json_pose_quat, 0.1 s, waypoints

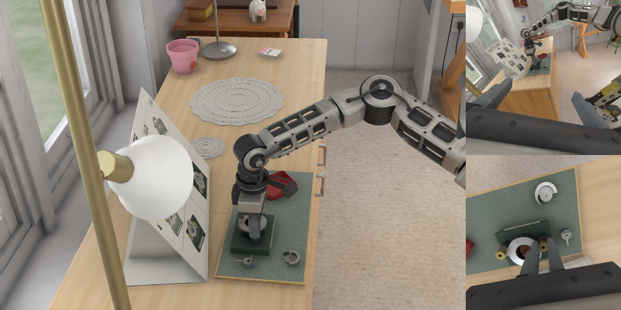R 532 -315 75, 0 0 -100, 13 99 0, 15. L 425 202 253, 5 -96 -27, -90 7 -44, 110. Base. Camera 487 714 1015, 7 -81 -58, -100 -4 -5
{"right": {"position": [0.532, -0.315, 0.075], "rotation": [0.001, -0.064, -0.998, -0.001], "gripper": 0.015}, "left": {"position": [0.425, 0.202, 0.253], "rotation": [0.302, 0.435, -0.667, 0.524], "gripper": 0.110}, "base": [0.000, 0.000, 0.000]}

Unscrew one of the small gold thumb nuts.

{"right": {"rotation": [0.000, -0.036, -0.999, 0.000], "gripper": 0.000}, "left": {"position": [0.426, 0.202, 0.254]}}
